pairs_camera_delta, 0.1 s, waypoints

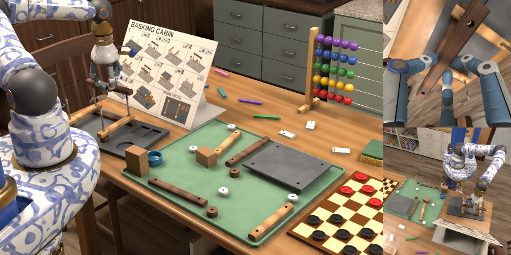R -269 -136 1705, 3 86 51, -57 43 -70, 23, tips 0 -25 146, 14 9 145, -14 9 146. Base. Camera 840, -4 -87 -48

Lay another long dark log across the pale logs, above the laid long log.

position x=+0 y=+7 z=+3 rotation rx=+0.0 ry=-0.1 rz=+0.1 grip=-16 thumb thumb_x=+0 thumb_y=+7 thumb_z=-3 index index_x=+0 index_y=-5 index_z=-1 middle middle_x=+0 middle_y=-4 middle_z=-1 | base forward=+0 left=+0 turn_left=+0.0
